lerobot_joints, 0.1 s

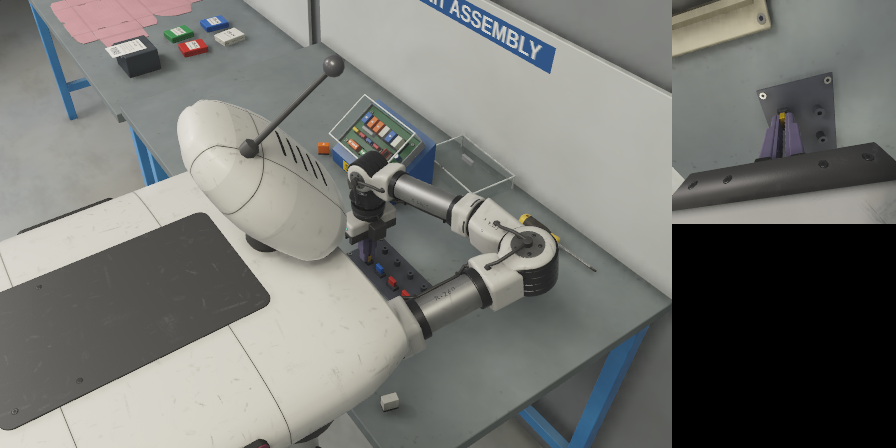R joints 19 104 -87 124 -76 85 16, 522 277 28, 0 0 -100, 100 -1 0, 6. Torso joints 554. Base. Camera -74 -536 1044, 39 62 -68, 84 -55 -1
{"j1.pos": 18.8, "j2.pos": 104.3, "j3.pos": -86.6, "j4.pos": 123.9, "j5.pos": -76.5, "j6.pos": 85.0, "j7.pos": 15.6, "grip.pos": 5, "t1.pos": 553.9, "forward.pos": 0.0, "left.pos": 0.0, "turn_left.pos": 0.0}

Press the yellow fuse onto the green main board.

{"j1.pos": 18.8, "j2.pos": 104.6, "j3.pos": -86.0, "j4.pos": 123.8, "j5.pos": -75.9, "j6.pos": 85.4, "j7.pos": 15.5, "grip.pos": 0, "t1.pos": 554.0, "forward.pos": -0.1, "left.pos": 0.0, "turn_left.pos": 0.0}
